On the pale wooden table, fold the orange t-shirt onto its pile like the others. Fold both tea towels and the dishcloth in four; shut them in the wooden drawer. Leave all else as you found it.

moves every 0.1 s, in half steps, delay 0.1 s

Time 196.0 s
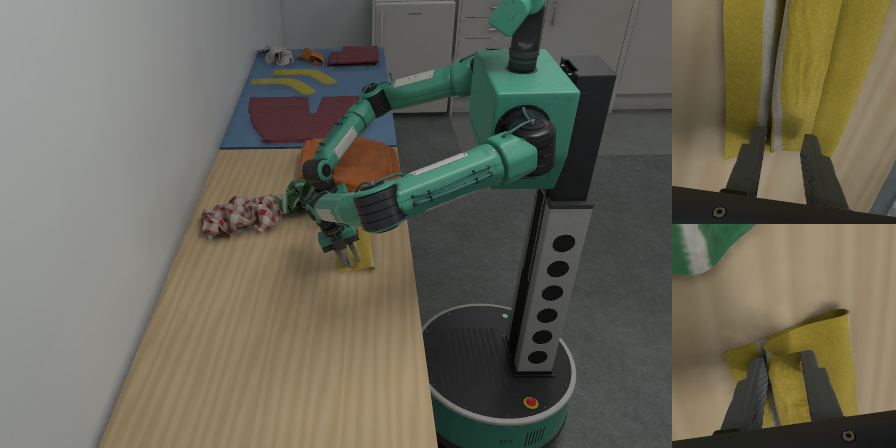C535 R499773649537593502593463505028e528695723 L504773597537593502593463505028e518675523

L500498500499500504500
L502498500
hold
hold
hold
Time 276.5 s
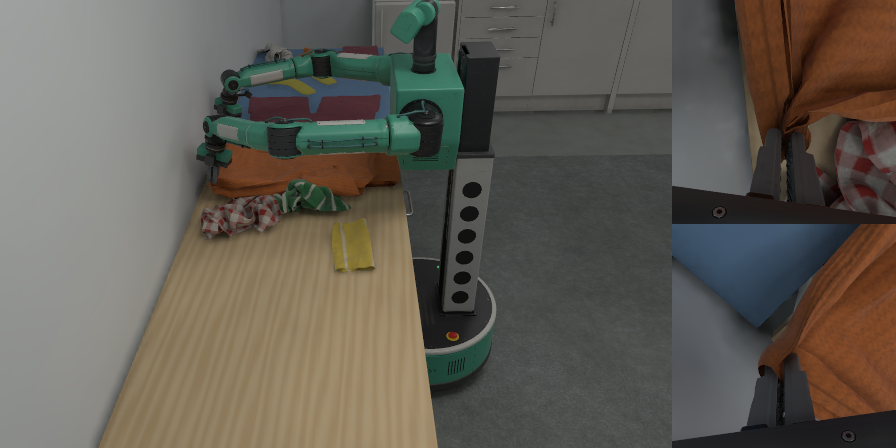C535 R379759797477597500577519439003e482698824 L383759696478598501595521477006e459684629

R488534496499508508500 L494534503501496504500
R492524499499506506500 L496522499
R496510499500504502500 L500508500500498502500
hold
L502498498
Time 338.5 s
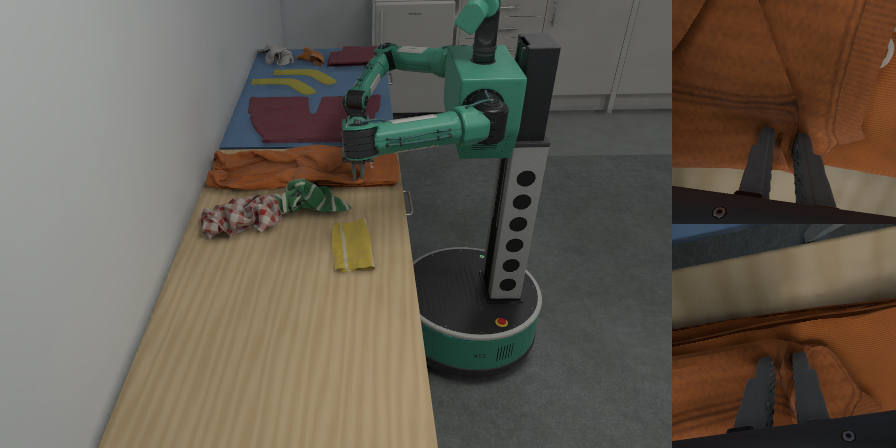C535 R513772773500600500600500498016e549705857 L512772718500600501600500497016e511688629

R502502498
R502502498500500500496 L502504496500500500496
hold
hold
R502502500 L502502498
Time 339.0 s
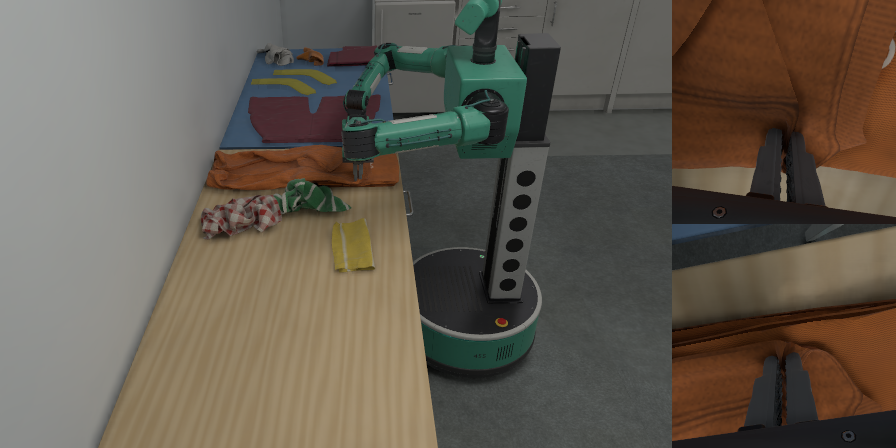C535 R513772773500600500600500498005e549705857 L512772718500600501600500497006e512688629

hold
hold
R502502498
L502504498
hold
R502504500
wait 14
L502504498
hold
hold
hold
hold
hold
hold
hold
hold
hold
hold
hold
hold
R502504498
hold
R502502500
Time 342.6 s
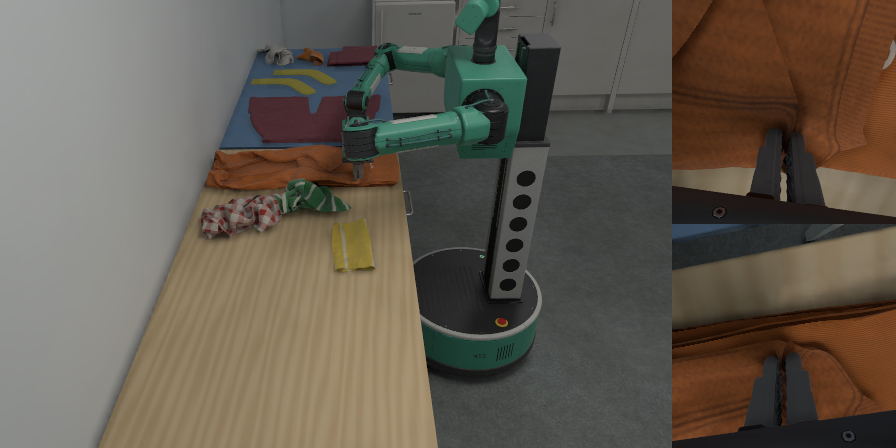C535 R513773772500600500600500498005e549705857 L512772718500600501600500497006e512688629

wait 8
R502504498
hold
R502502500
hold
hold
hold
hold
hold
hold
hold
R504492499 L504492497
R504480499 L504480497
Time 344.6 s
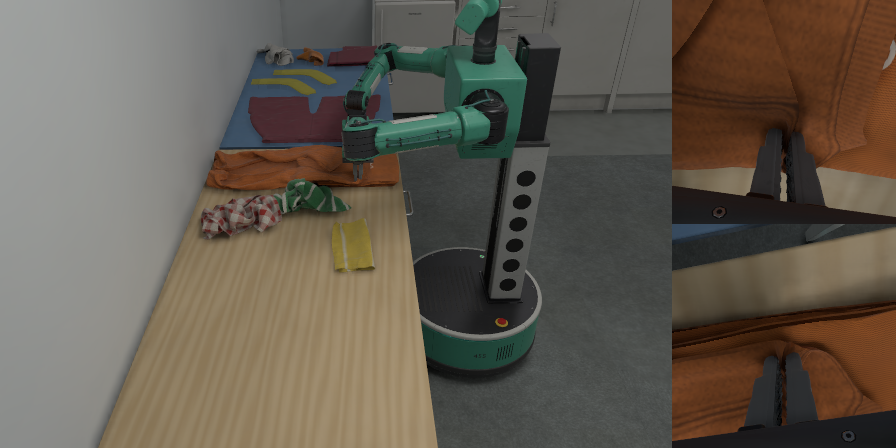C535 R513772773500600500600500498005e549705857 L512772718500600501600500497006e512688629

R506466501502502498500 L504466497498500500500
R510454501502502498495 L506456497
R512450502 L510450497498500500495
R514450502 L510452497
R514452500 L512452500
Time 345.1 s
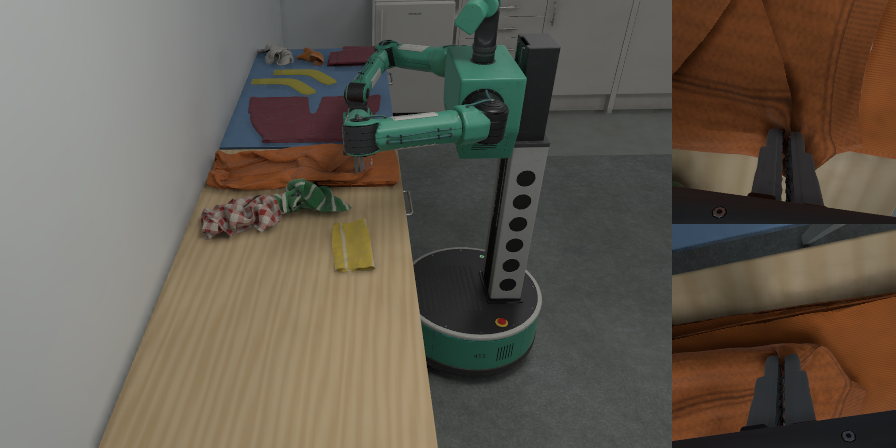C535 R514763773500600501600500497003e549701858 L513763718500600500600500497003e512683628

R516454500 L516454498
R522456501 L520456499
R524454499 L524456499
R526456499 L528456502
R528458500 L528458502
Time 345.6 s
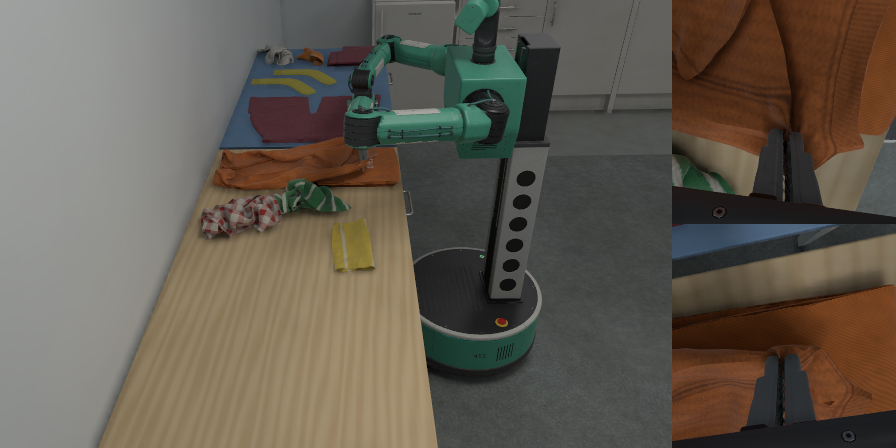C535 R519751773500600501600500497003e551696860 L517751718500600499600500497003e513676627

R528460500 L528460502e504472502
R528460500e505480507 L526460499
R522468499e503482504 L524468499
R516478500e503486504 L518478500
R508488499 L508490499
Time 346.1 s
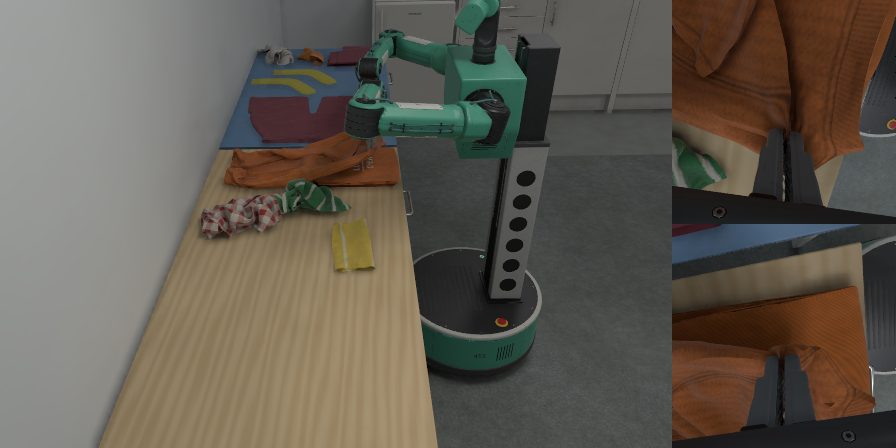C535 R525741774500600501600500497003e552692862 L524741718500600499600500497003e514669628

L502496498
hold
hold
hold
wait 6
R504486499 L504486499
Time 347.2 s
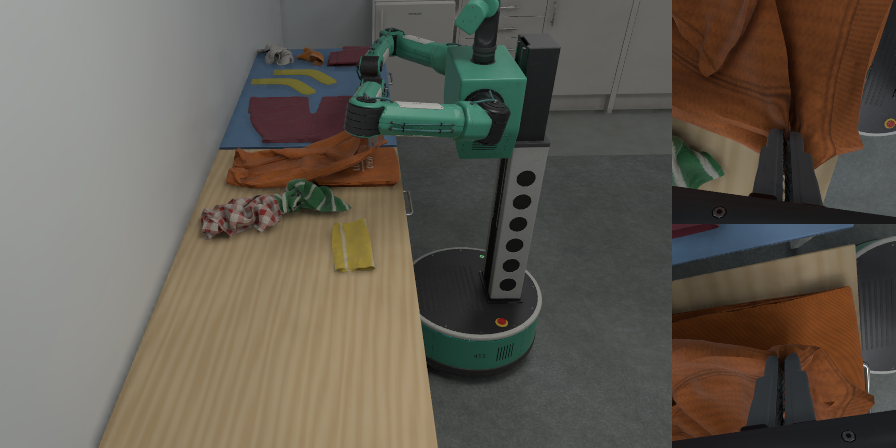C535 R526740774501600501600499497003e553691862 L525740718500600499600500497003e514669628

R506472499 L506472499
R508458501 L508458499
R510448501 L508450501
R510446501498498500500 L510446501
R508444501 L510444501
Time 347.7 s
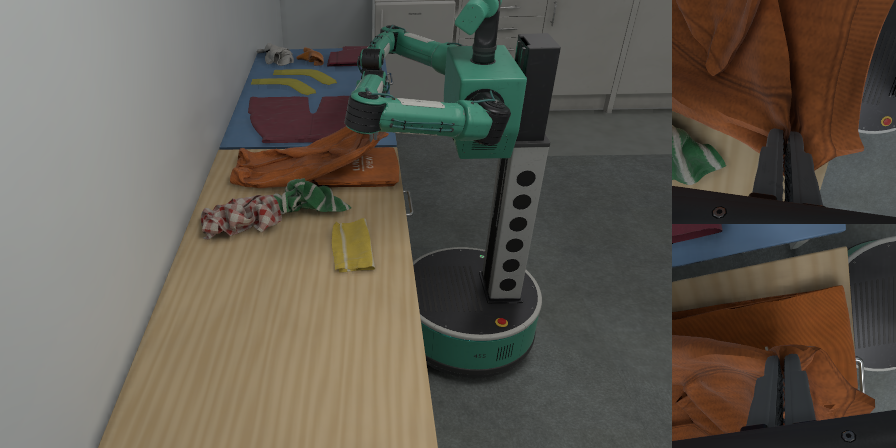C535 R527732774501600501600499496003e553687862 L526732719500600499600500497003e515665628

R508444501 L508444499502498500500
R508446501 L506446499
R508458499 L506458499
R506470499 L506470501
R504484499500500502500 L504484501
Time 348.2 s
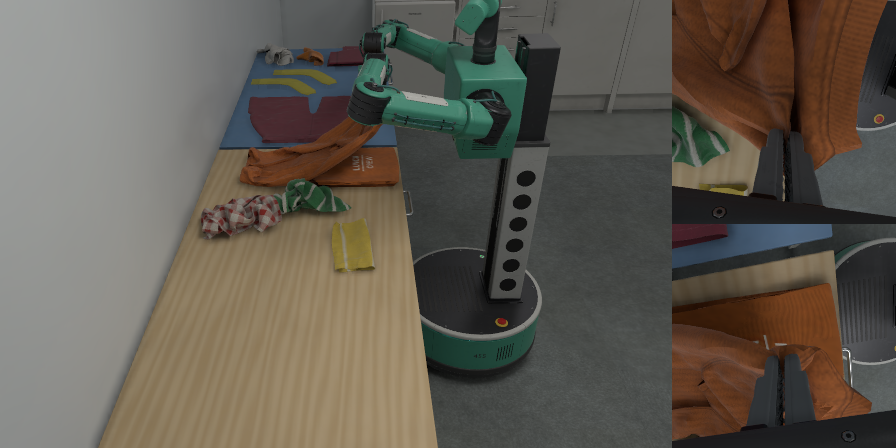C535 R529719775501600500600499497003e553682862 L527719719500600500600500498003e517658627

hold
hold
hold
hold
hold
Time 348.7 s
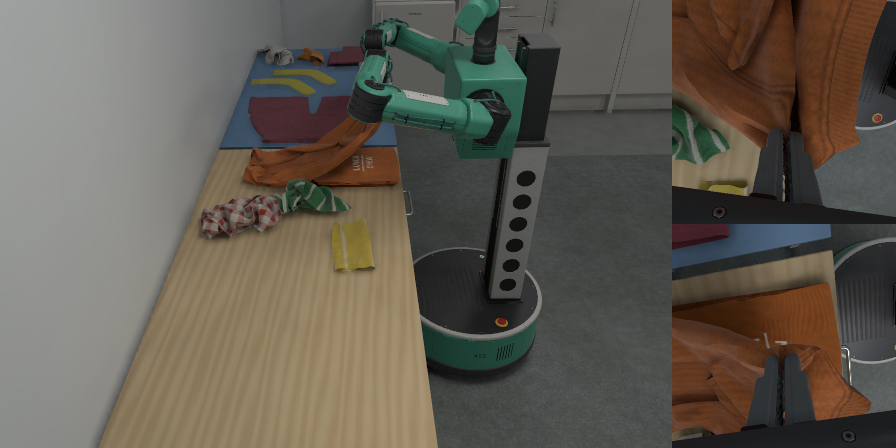C535 R529717775500600500600500497003e554681862 L527717720500600500600500498003e517657627

B498500500
B488500500
B473500500
B459500500
B449500500
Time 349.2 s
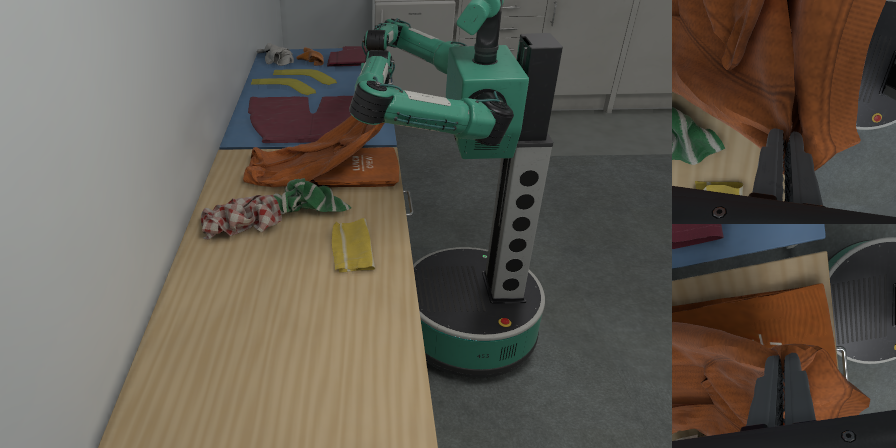C535 R533718775501600500600499497003e559681862 L531717719501600500600499498003e522657627

B444500500
B443500500
B447500500
B456500500
B470500499
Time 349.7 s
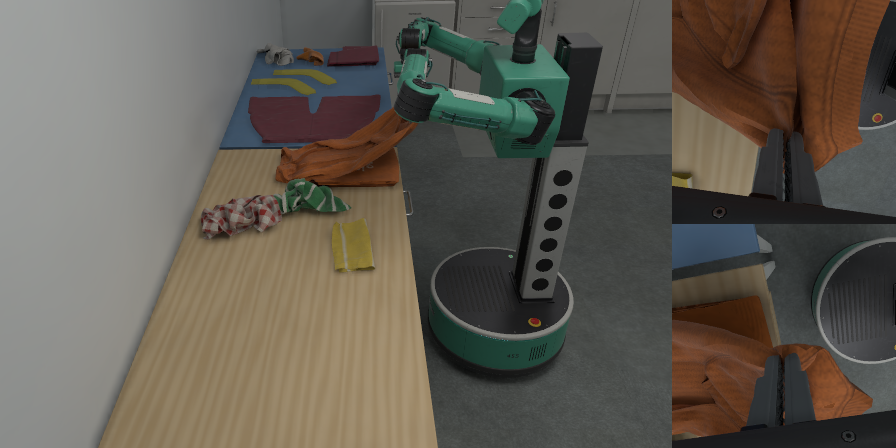C535 R564717774500600500600500497003e588681861 L562717719500600500600500498003e551657626

B485500499
L494502497500500498500
L496502498
hold
hold
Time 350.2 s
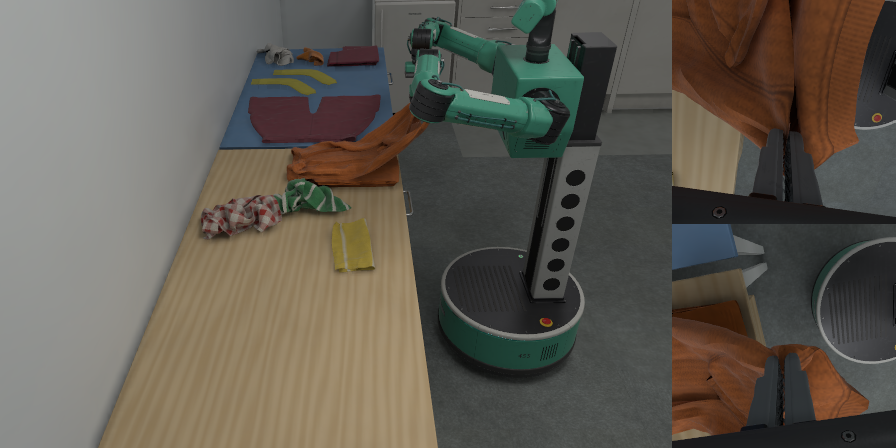C535 R571717774500600500600500497003e596681861 L569717718501600500600499498003e559657626

hold
hold
hold
hold
hold
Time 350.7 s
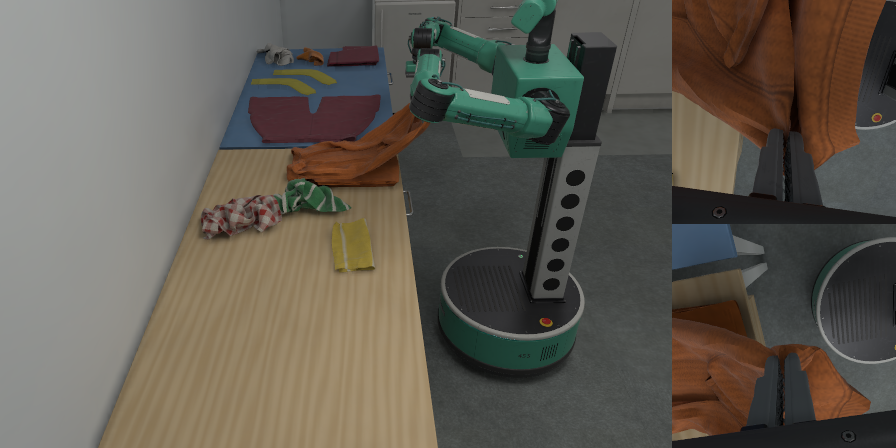C535 R572717774500600500600500497003e596681861 L570717718500600500600500498003e560657626

hold
hold
hold
L502498498 B493501500
B478502500
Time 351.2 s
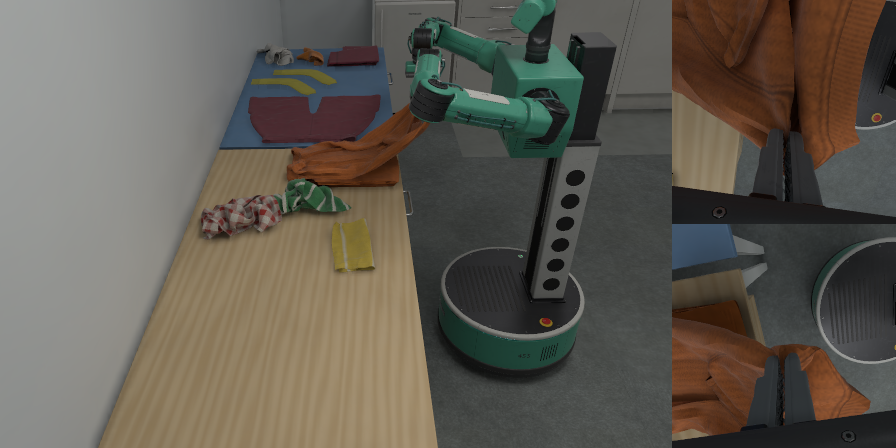C535 R572717774500600500600500497003e596681861 L570717718500600500600500498003e559657626

B463503501
B456504501
B459504501
B471503500
B488502500
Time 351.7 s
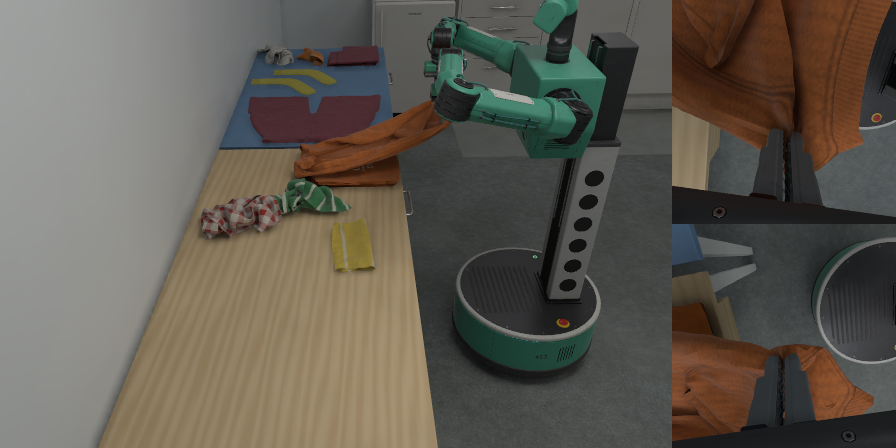C535 R591716772499600500600501497003e614681859 L589716716500600500600500498003e577657624

hold
hold
hold
hold
hold
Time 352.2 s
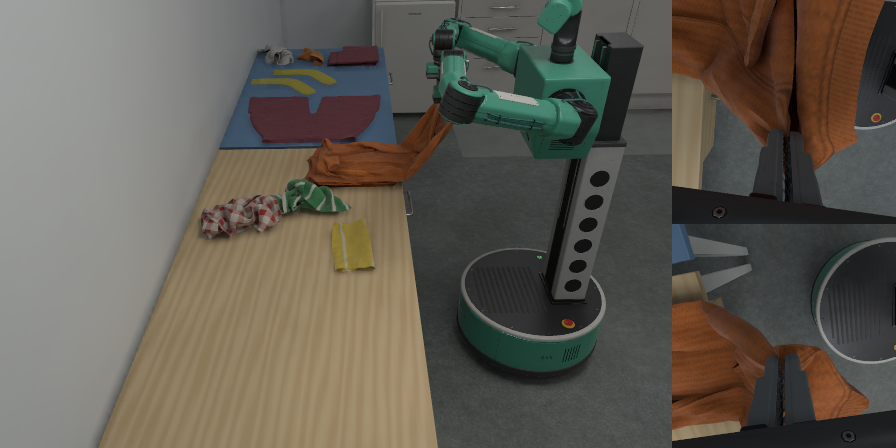C535 R591717771500600500600500497003e616681858 L589717716501600500600499498003e580657623

hold
hold
hold
hold
hold
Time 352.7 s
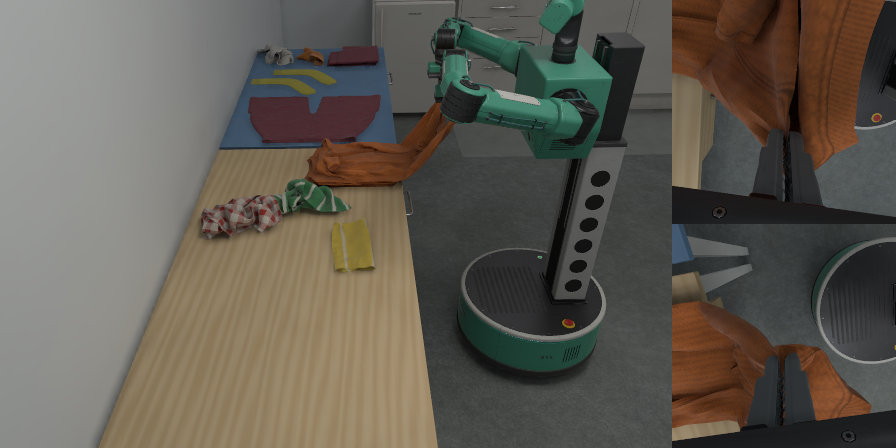C535 R592717771500600500600500497003e616681858 L590717716501600500600499498003e580657623

R504490499 L504490499
R506482499 L506484499
R510474499 L510476499
R512470500 L512470500
R512468500 L512466500
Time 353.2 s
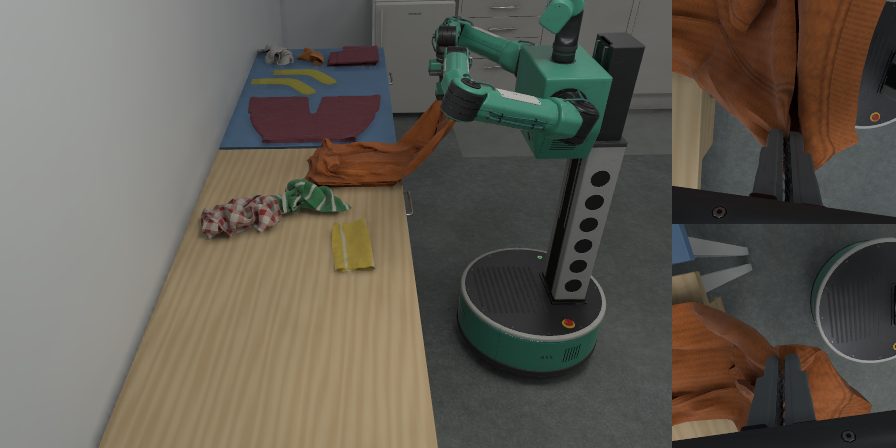C535 R593714771500600500600500497003e617680858 L591714716500600500600500498003e581656623

R512468498 L512470498
R510474499 L508476497
R506482499 L506482499500502502500
R504490499 L504490499
L504496499500500500500
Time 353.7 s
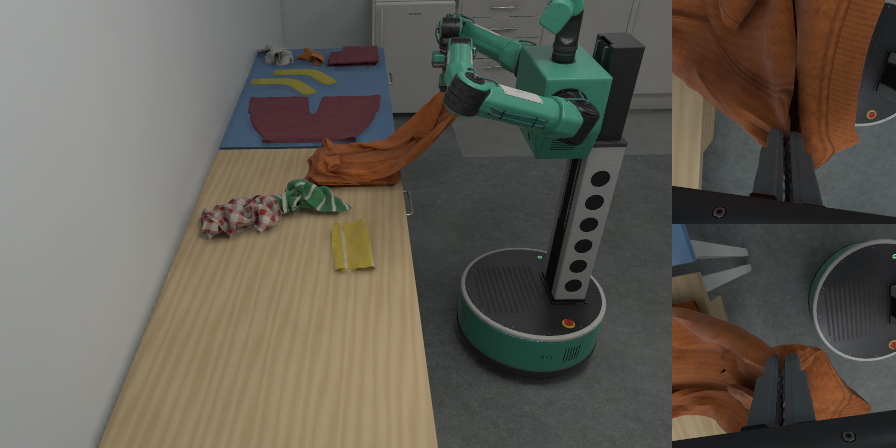C535 R595707771500600500600500497003e617676858 L593707716500600500600500497003e582652624

hold
hold
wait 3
R502498496 L504500497
hold
hold
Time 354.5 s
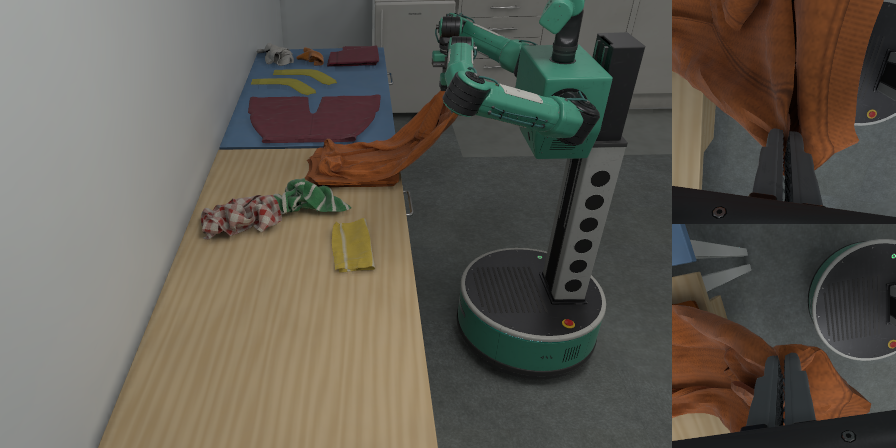C535 R595707771500600500600500497003e617676858 L594707716500600500600500497003e582652624

hold
hold
R496492498 L494492499
R488486498 L488486498
R480480499 L480482497
R476478499e497478494 L474478499
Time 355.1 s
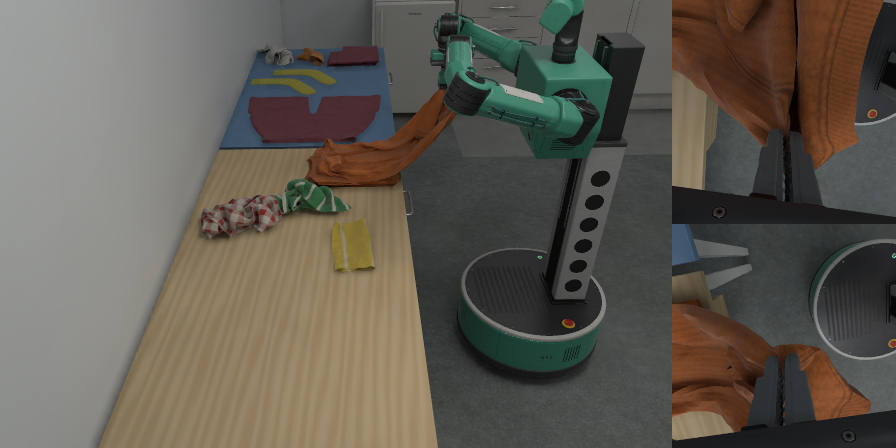C535 R593705771500600500600500497003e616676857 L592705716500600500600500497003e582652624

R474476499e499468492 L472476498
R474476499502498500500e495474491 L474476499
R474476499e489484489 L474474499
R474476499e493482491 L474476499
R480480499e499478494 L478480499
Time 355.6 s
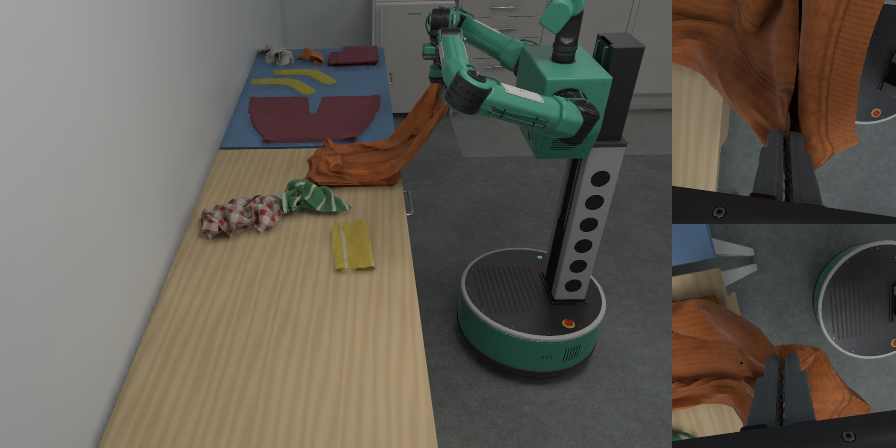C535 R585699771500600500600500498003e615670856 L584699716500600500600500497003e583651623

R488486498e501482496 L486486498
R496492498e500490498
R500496498
L502498498
hold
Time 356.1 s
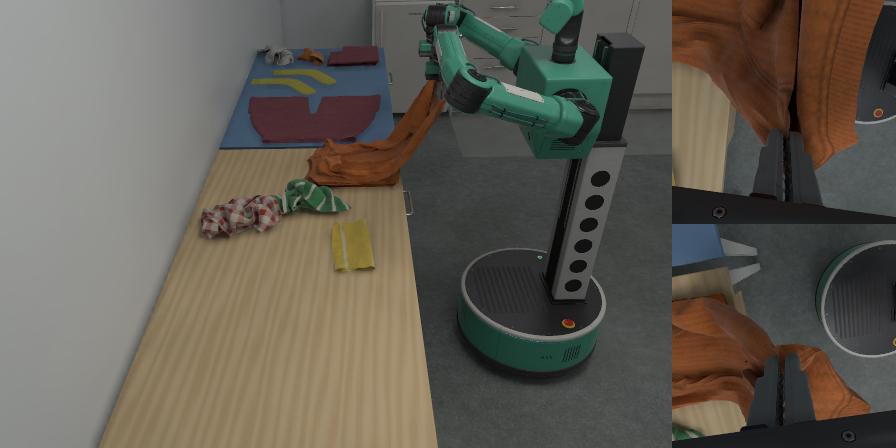C535 R582697772500600500600500498003e615666855 L581697716500600500600500497003e583650624

hold
L502498498 B502500500
B510500500
B521500500
B532499500
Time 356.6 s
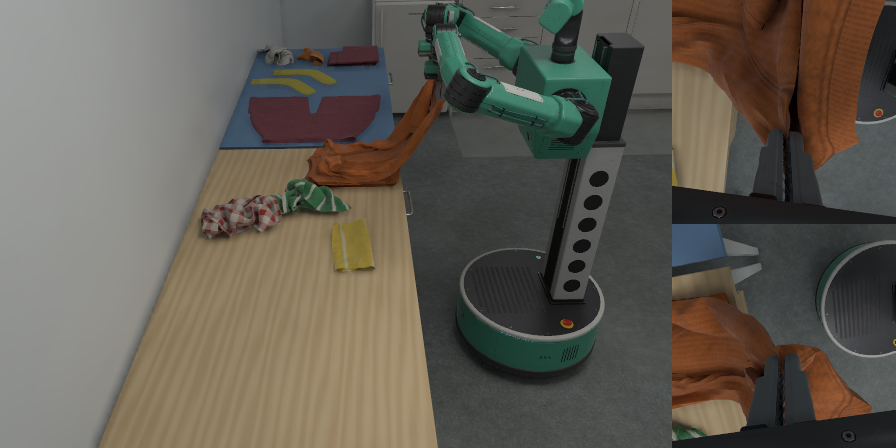C535 R581697772499600500600501498003e614666855 L579697716499600500600501497003e581650624

B541499500
B548499500
B551499500
B553499500
B551499500
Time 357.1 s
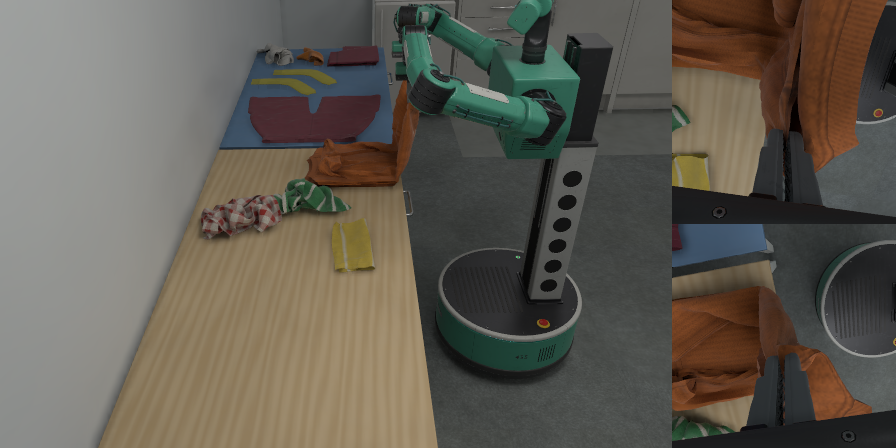C535 R556697773500600500600500498003e591666856 L554697717500600500600500497003e559650625

B546500500
B538500500
B528500499
B517499500
hold
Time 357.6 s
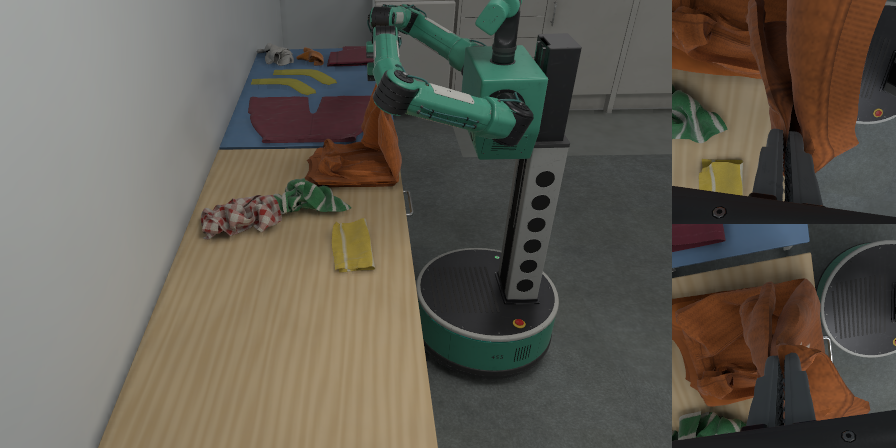C535 R535697774500600500600500498003e569666857 L533697718500600500600500497003e536650626

hold
hold
hold
hold
hold
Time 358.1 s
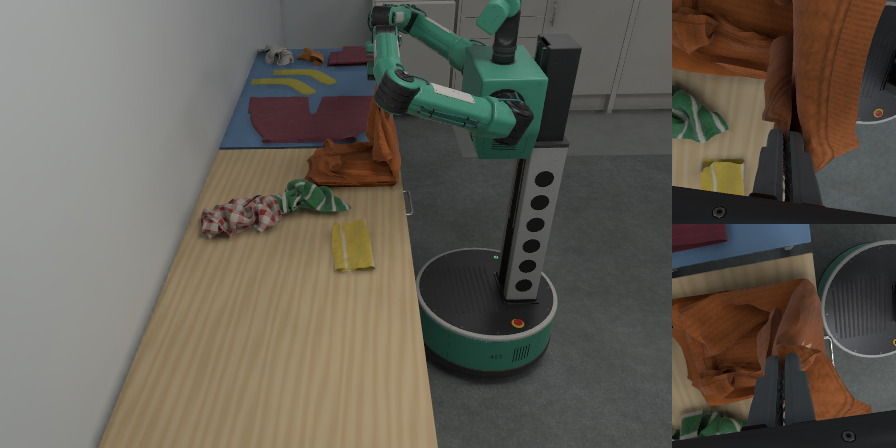C535 R535697774500600500600500498003e567666857 L533697718500600500600500497003e535650626

hold
hold
hold
R494506497 L494508497
R484516498 L484516496
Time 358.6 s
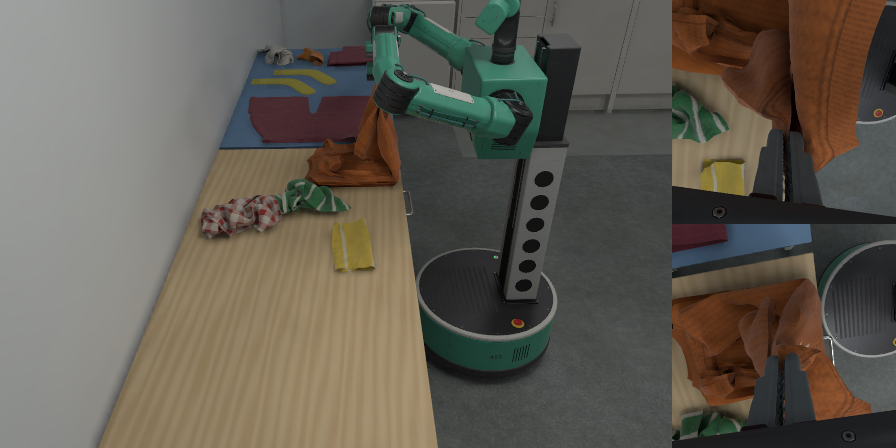C535 R534697774500600500600500498003e567666857 L533697718500600500600500497003e535650626

R474526497 L474524497
R470530496 L470530496
R468532496 L468534496
R468532498 L468534496
R468532498 L468532498
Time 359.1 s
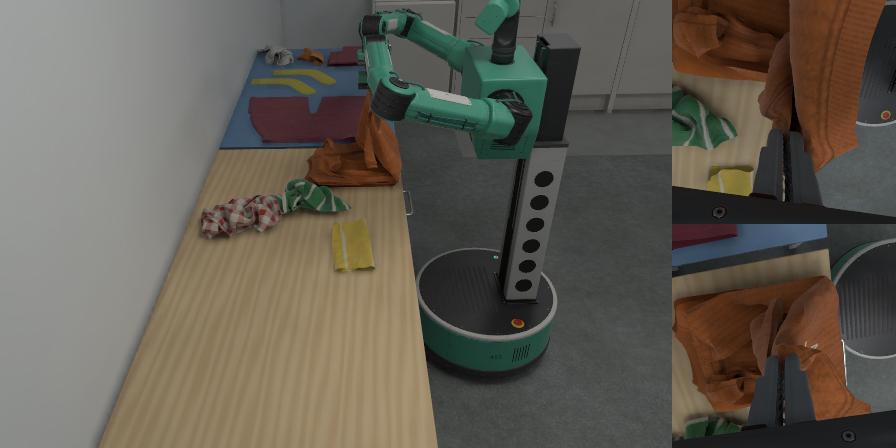C535 R527705774500600501600500498003e564670856 L525705718500600500600500497003e533655626

R468532498 L468532498
R468530498500502500500 L468532498
R468532498 L468532498500500500500
R468532498498500498500 L468532498500500498500
R470532498499500496500e485510488 L468532498501500494500
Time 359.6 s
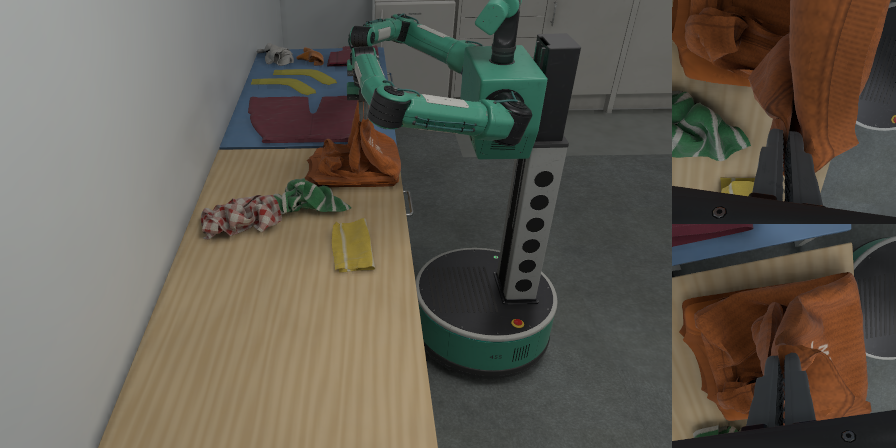C535 R517715774501600500600499497003e561674854 L516714718501600500600499497003e531661626

R468530498501500494500 L468532500501500494500
R468530498501500494500 L470532500501500496500
R468532498501500496500 L470532498501500496500
R468532500501500496500 L468532498499500494500
R470530500499500494500 L468530500499500494500
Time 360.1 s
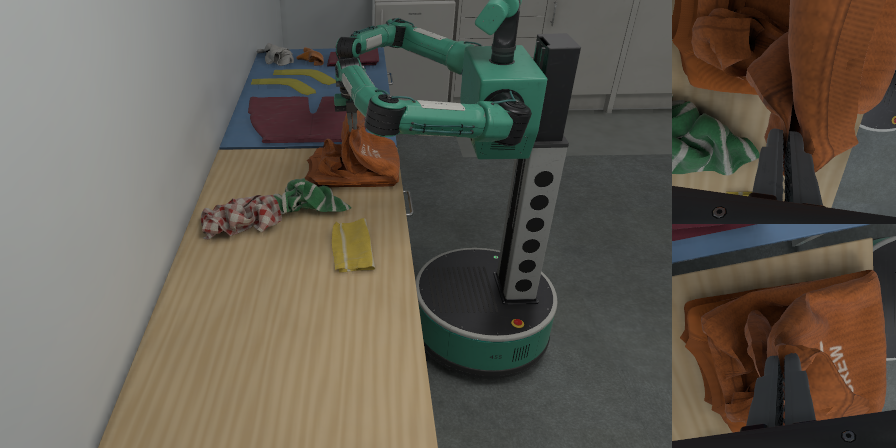C535 R508724774506600500600494497003e557678851 L507724718506600500600494497003e529668628

R470530500 L470530500501500496500
R476522499500500498500 L476524499501500496500
R484514498500500498500 L484514498
R494506497 L494506499
hold
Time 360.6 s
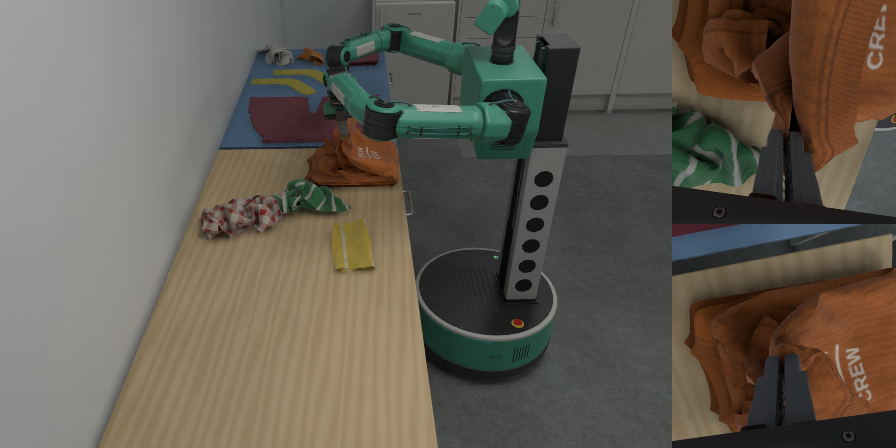C535 R501730774510599500599490497003e553681847 L500730718510599500599490497003e527673631

L502498498
hold
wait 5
L500498498
hold
L502498498
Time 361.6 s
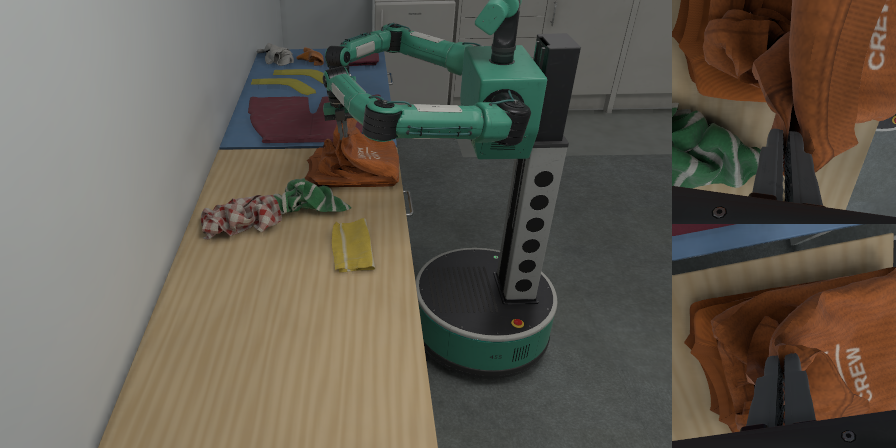C535 R501730774510599500599490497003e553682847 L500730718510599500599490497003e527673631

hold
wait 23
R494502499501500496500 L496504498501500496500
R486510498501500494500 L488510498501500494500
R478518497501500492500 L478518497501500492500
R476522499499500490500 L474522499499500490500
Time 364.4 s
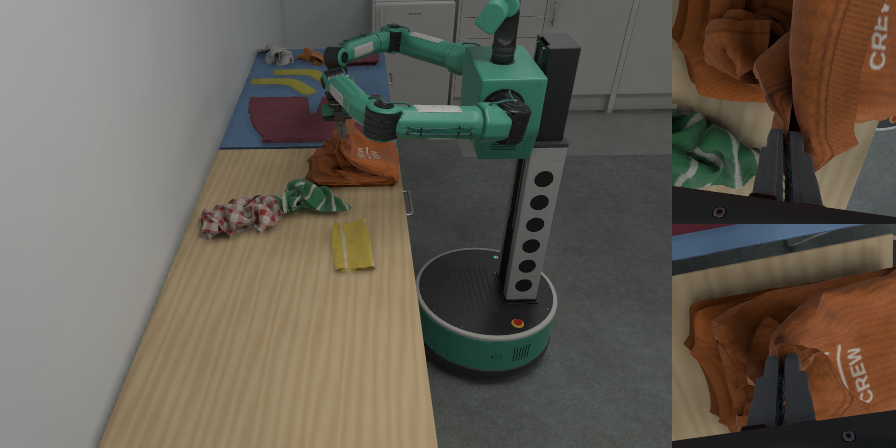C535 R500731774512599500599488497003e552682846 L498732718512599500599488497003e526674632

R474522499500500488500 L474522499500500488500
R474522499500500488500 L476522499500500488500
R474522499500500488500 L474524499501500490500
R474524499502500488500e476508467 L476526499502500488500
R476524499502500488500 L476524499500500488500e494522533
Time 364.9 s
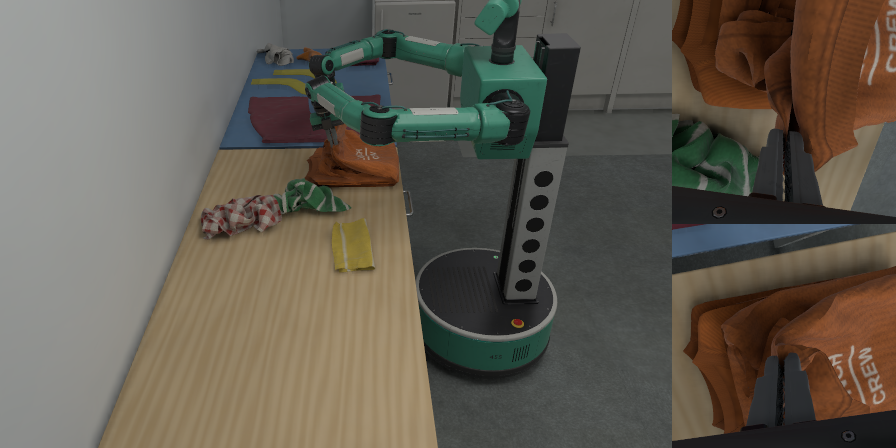C535 R492738774523597499597477497003e547686840 L491738718523597500597477497003e525680638

R476524497500500488500 L476524497500500488500e493516537
R476526499500500486500 L478524499500500486500
R478526499500500484500 L478528497500500484500
R478524497500500484500 L478526499500500482500
R480526497500500482500 L478526497498500482500
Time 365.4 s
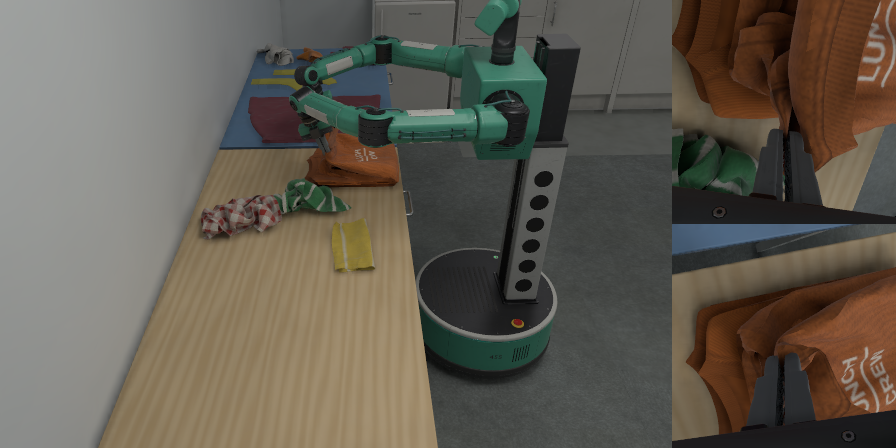C535 R485745774536593499593464497003e540689830 L484745718536593500593464497003e523686646

R480526497500500482500 L480526497498500482500
R482528498498500482500 L482528498498500482500
R488522498500500486500 L488522498500500486500
R494514499499500490500 L494514499499500490500
R500504498501500494500 L500504498
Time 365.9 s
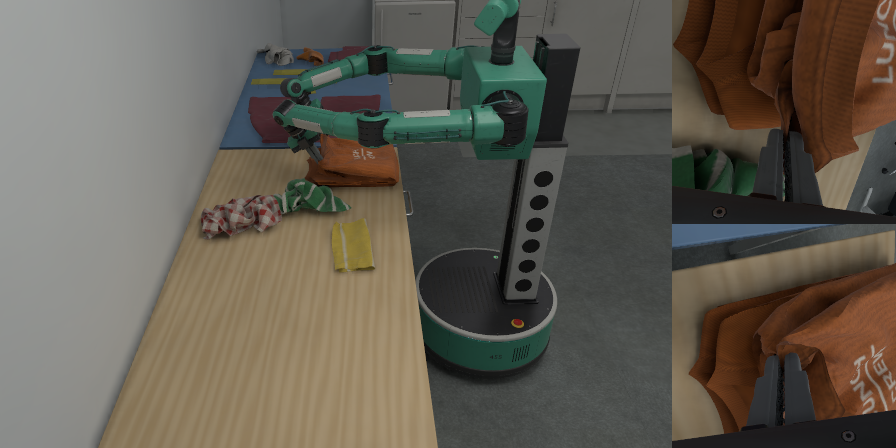C535 R480753774551586498586449497003e534695818 L478753719551586499586449498003e523694662

R502500498
hold
hold
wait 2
R502496498
R500496500
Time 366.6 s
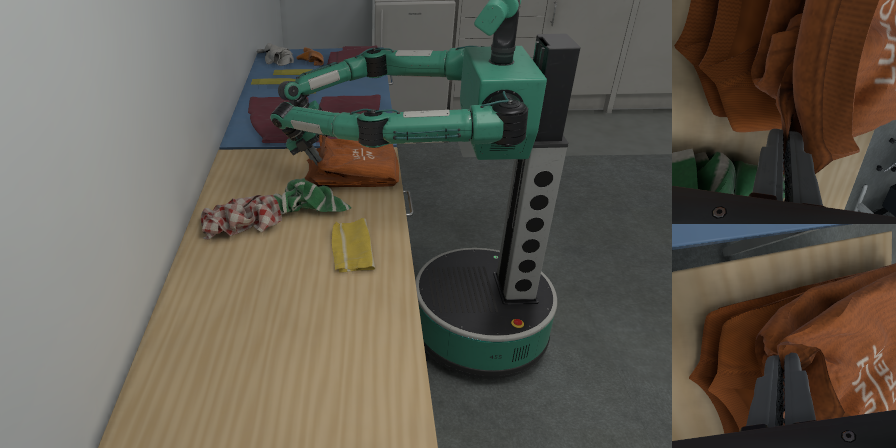C535 R479754774553585499585447497003e534696816 L477754719553585499585447498003e524695664

hold
hold
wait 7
L504498499500500498500
hold
hold
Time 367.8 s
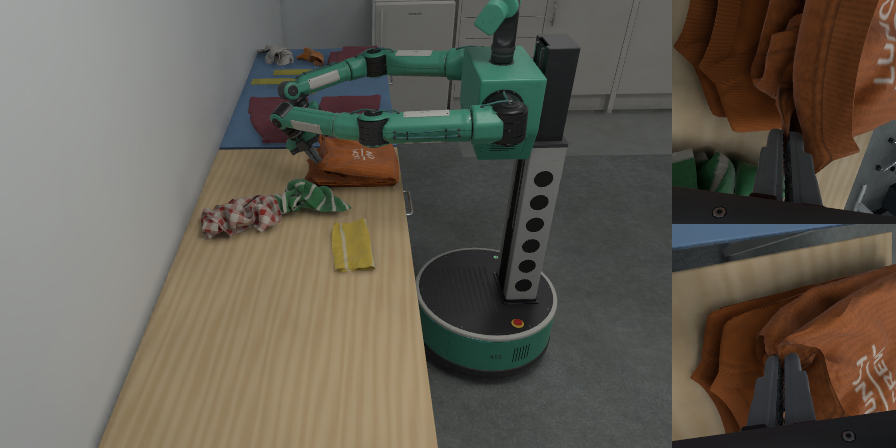C535 R479754774553585499585447497003e533696816 L478754719553585499585447498003e524695665

L504498497
hold
R502498498500500500510 L502498496502500502510
R498500498500500502508 L498500498502500502508
R496502498499500504515 L496502498499500504509
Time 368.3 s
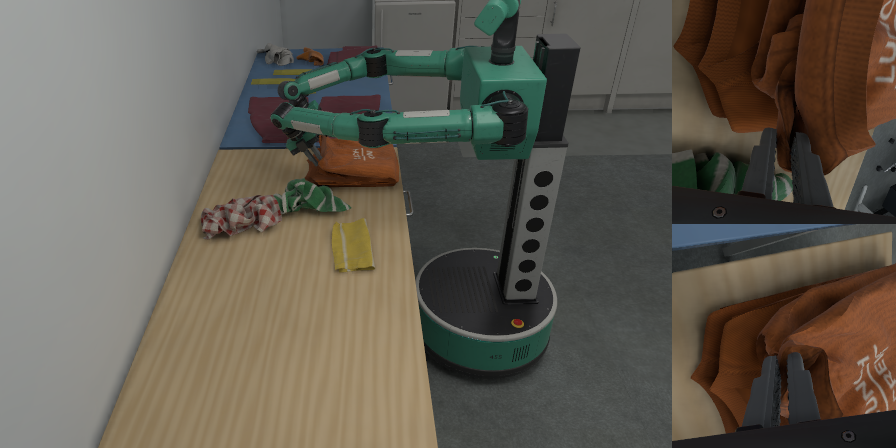C535 R479754774553585498585447497013e533696816 L477754718553585499585447498013e524695664

R496504499499500506500 L496504499499500504500
R496502499 L496502498499500504500
hold
hold
L502498498
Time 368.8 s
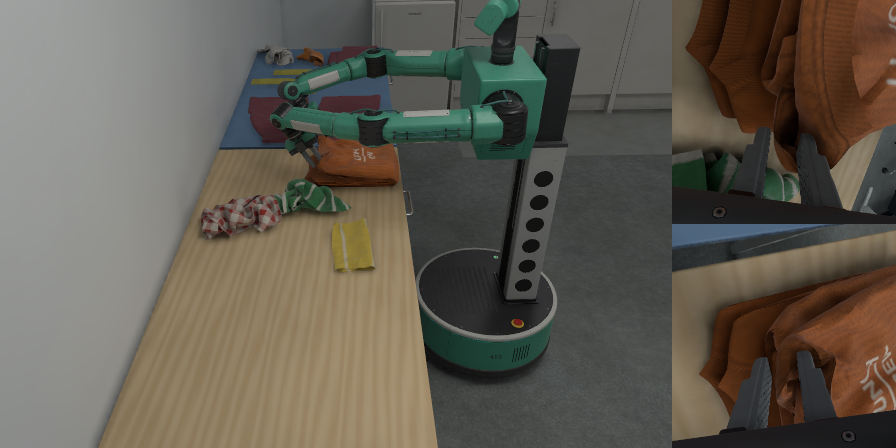C535 R477755774551586498586449498022e533696816 L476755719551586499586449498022e524695665

hold
hold
R502498498502500502500
hold
hold
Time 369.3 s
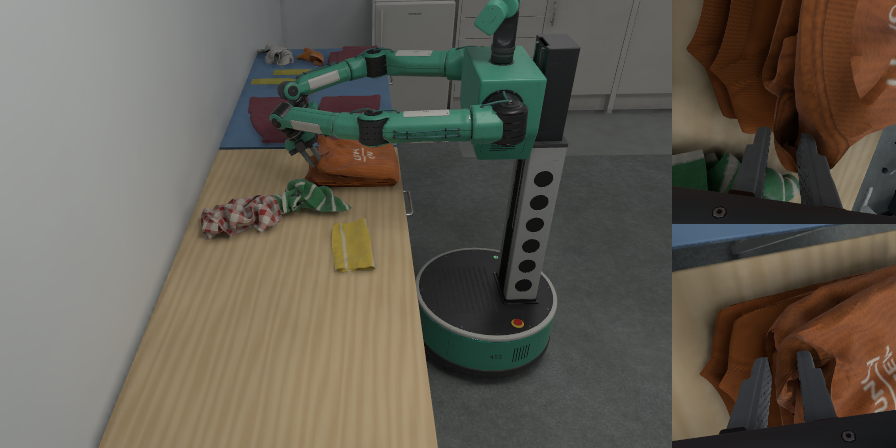C535 R477755774550587499587450497022e533696816 L476755719551586499586449498022e524695666

hold
R497500496499500506500 L498502502501500508500
R487504492500500514500 L489504505502500514500
R477506489501500522500 L479506509501500522500
R470508486501500526500e497492496 L470508512500500528500
R466510485500500528500e500494498 L466508514500500530500
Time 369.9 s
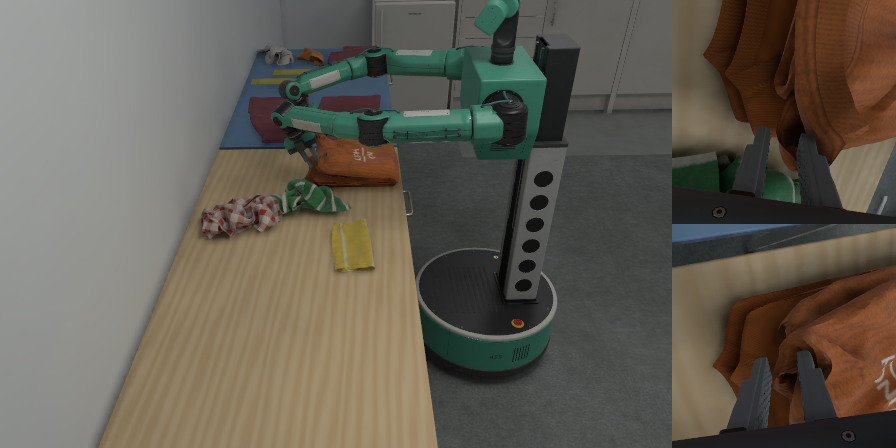C535 R474756773542591499591458497022e534695817 L473756720542591499591458497022e524694664

R462510485500500530500e497496496 L462508513502500531500
R462510485500500530500 L462508511502500531500
R457508486500500530500 L458508511500500530500
R457504490501500526500 L457502508501500526500
R454500494501502522504 L455500506501500522504
